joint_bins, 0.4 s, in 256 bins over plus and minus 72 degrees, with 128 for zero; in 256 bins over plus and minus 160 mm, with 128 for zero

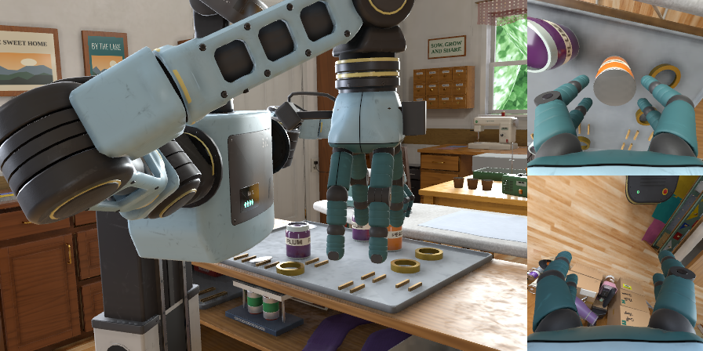R joints 129 76 -98 114 -68 113 132, 368 -330 315, 0 0 -100, 0 100 0, 112, tips 19 -66 131, 19 66 131, -19 66 131, -19 -66 131. L joints 72 111 -82 84 97 -82 137, 259 665 115, 0 0 -100, 96 -27 0, 68, tips 19 42 131, 19 -42 131, -19 -42 131, -19 42 131. Torso joints 702. Base. Camera 455 -846 445, -35 93 -14, 94 35 -4

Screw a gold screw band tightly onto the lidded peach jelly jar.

128 128 128 128 128 128 128 255 128 128 128 128 128 128 128 128 128 128 128 128 127 110 138 124 122 121 131 153 128 128 128 128 129 128 128 129 128 128 128 128 128 128 128 128
